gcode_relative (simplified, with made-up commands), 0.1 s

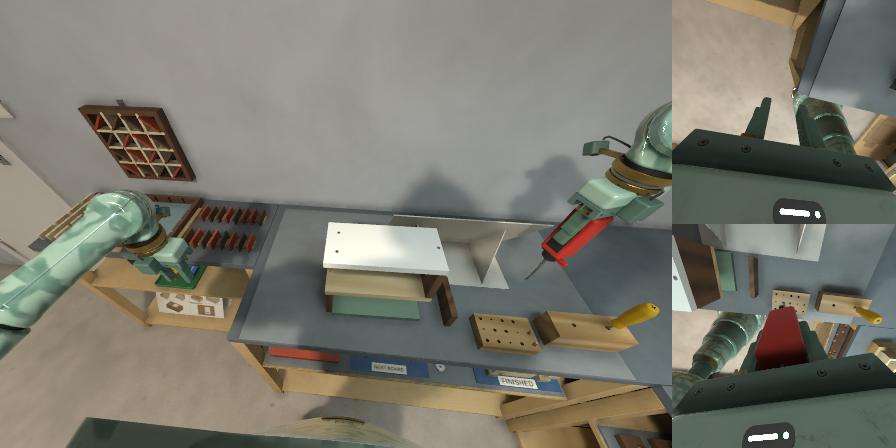R 446 -419 393, 1 1 -100, 31 -95 -1, 42. L 386 403 237, 1 0 -100, 0 -100 0, 36. Base. Head 5 46. Camera 106 6 734, 70 6 -72, 8 -100 0

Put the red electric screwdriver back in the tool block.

T1 G91 G1 X-3.5 Y-22.5 Z-9.0 A0.0 B0.0 C-2.1 S32.0
